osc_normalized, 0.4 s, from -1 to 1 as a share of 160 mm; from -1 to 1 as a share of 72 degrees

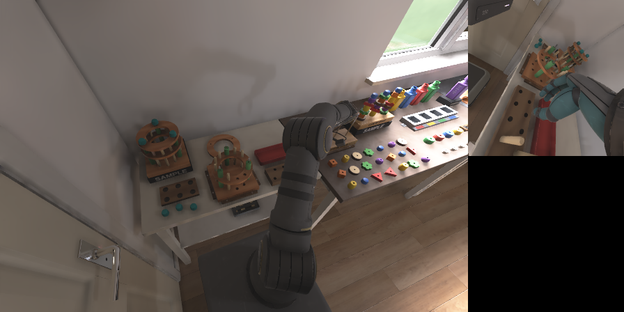R 396 -278 168, 0 0 -100, 33 94 0, 23, tips 12 21 104, 20 57 105, 5 57 105. Base. Camera 12 132 744, 61 -22 -76, -34 -94 0

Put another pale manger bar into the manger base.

[-0.012, -0.232, -0.085, 0.003, -0.005, -0.084, 0.42, 0.000, 0.000, 0.000, 0.000, 0.000, 0.000, 0.000, 0.000, 0.000, 0.000, 0.000, 0.000]
